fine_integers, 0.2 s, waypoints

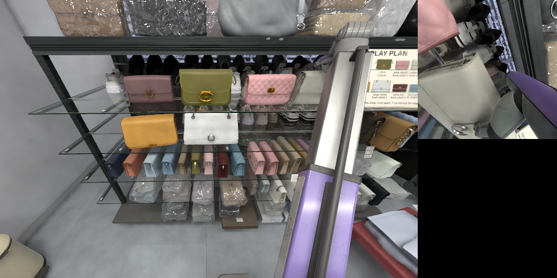R 717 -380 1229, 21 -49 -85, 97 -1 24, 52, tips 14 15 122, 20 83 124, 4 82 123, -13 81 119, -28 83 106. Base. Head -2 33. Camera 45 167 1347, 84 -3 -55, -3 -100 0
71671,-38013,122875,19105,17716,-2549,5228,1396,1481,12183,2024,8257,12352,412,8161,12264,-1263,8114,11912,-2774,8257,10621,0,0,0,-312,5800

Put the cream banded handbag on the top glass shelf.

71710,-38039,122808,19099,17697,-2522,5833,1600,1028,12184,2077,8813,12302,363,8605,12263,-1263,8558,11911,-2775,8701,10472,0,-2,-2,-322,5804
